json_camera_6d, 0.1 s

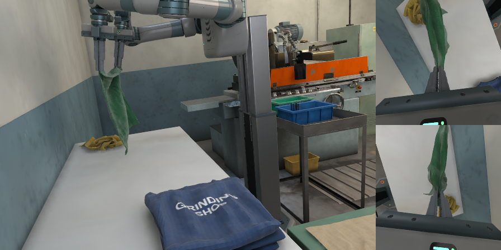R -339 -293 1436, -10 99 6, -99 -11 9, 7. L -359 -234 1208, -8 95 31, 99 11 -7, 4. Base. Camera 1287, -11 -97 -23
{"right": {"position": [-0.339, -0.293, 1.436], "rotation": [-0.098, 0.050, -0.994, -0.990, -0.107, 0.092], "gripper": 0.007}, "left": {"position": [-0.359, -0.234, 1.208], "rotation": [0.096, -0.302, 0.949, 0.992, 0.109, -0.066], "gripper": 0.004}, "base": [0.000, 0.000, 0.000]}

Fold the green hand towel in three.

{"right": {"position": [-0.377, -0.311, 1.391], "rotation": [0.040, 0.056, -0.998, -0.986, -0.162, -0.048], "gripper": 0.004}, "left": {"position": [-0.367, -0.256, 1.161], "rotation": [-0.037, -0.289, 0.957, 0.985, 0.152, 0.084], "gripper": 0.002}, "base": [0.000, 0.000, 0.000]}
